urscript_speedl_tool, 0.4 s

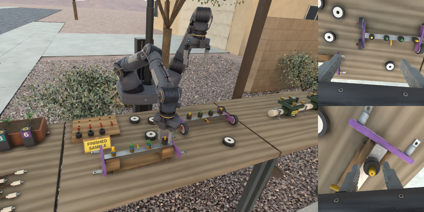R 61 533 676, 0 100 0, 86 0 -52, 42. L 208 234 964, 0 100 0, 94 0 35, 110. Base. Camera 641, 3 47 88, 100 -6 0

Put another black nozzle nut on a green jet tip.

speedl(in_tool([-0.017, -0.106, -0.102, 0.00, 0.00, -0.44]), a=5) # right
rq_move(148) # right
speedl(in_tool([0.000, 0.000, 0.000, 0.00, 0.00, 0.00]), a=5) # left
rq_move(0) # left
set_base([0.000, 0.000, 0.000])
